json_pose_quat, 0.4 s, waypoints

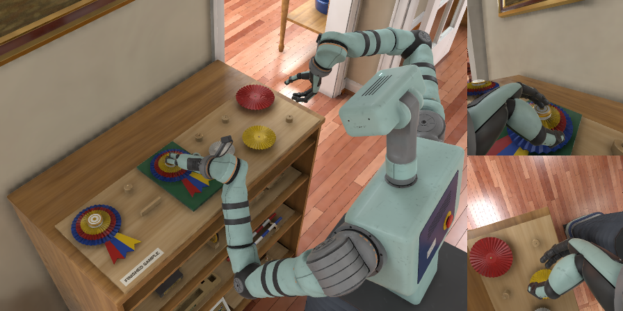R 506 -227 160, 80 30 -53, -49 -19 -85, 38, tips 13 14 104, 18 65 105, 4 65 105. L 654 109 57, 68 -45 -58, -65 -74 -18, 51, tips 12 -8 104, 18 -70 106, 6 -73 105. Base. Camera -32 780 1073, 41 -55 -73, -80 -60 1
{"right": {"position": [0.506, -0.227, 0.160], "rotation": [0.398, -0.719, 0.498, -0.278], "gripper": 0.038, "thumb": [0.013, 0.014, 0.104], "index": [0.018, 0.065, 0.105], "middle": [0.004, 0.065, 0.105]}, "left": {"position": [0.654, 0.109, 0.057], "rotation": [0.083, 0.819, -0.349, 0.448], "gripper": 0.051, "thumb": [0.012, -0.008, 0.104], "index": [0.018, -0.070, 0.106], "middle": [0.006, -0.073, 0.105]}, "base": [0.000, 0.000, 0.000]}

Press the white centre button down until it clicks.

{"right": {"position": [0.508, -0.226, 0.160], "thumb": [0.012, 0.014, 0.104]}, "left": {"position": [0.656, 0.110, 0.066], "rotation": [0.089, 0.822, -0.346, 0.443], "gripper": 0.075, "thumb": [0.012, 0.004, 0.104], "index": [0.018, -0.083, 0.106], "middle": [0.000, -0.085, 0.106]}}
